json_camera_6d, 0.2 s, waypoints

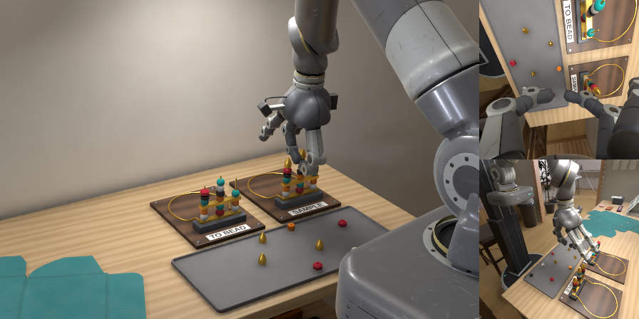R 123 12 1461, -5 88 47, -35 -46 82, 17, tips 0 -21 158, 30 124 158, 0 19 160, -30 122 159. Camera 782, 3 -91 -42
{"arm": {"position": [0.123, 0.012, 1.461], "rotation": [-0.937, 0.117, -0.330, -0.346, -0.456, 0.820], "gripper": 0.017, "thumb": [0.000, -0.021, 0.158], "index": [0.030, 0.124, 0.158], "middle": [0.000, 0.019, 0.160], "ring": [-0.030, 0.122, 0.159]}}

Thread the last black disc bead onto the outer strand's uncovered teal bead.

{"arm": {"position": [0.174, 0.031, 1.456], "rotation": [-0.998, -0.003, -0.067, -0.058, -0.468, 0.882], "gripper": 0.017, "thumb": [0.000, -0.021, 0.158], "index": [0.030, 0.124, 0.157], "middle": [0.000, 0.019, 0.160], "ring": [-0.030, 0.125, 0.157]}}
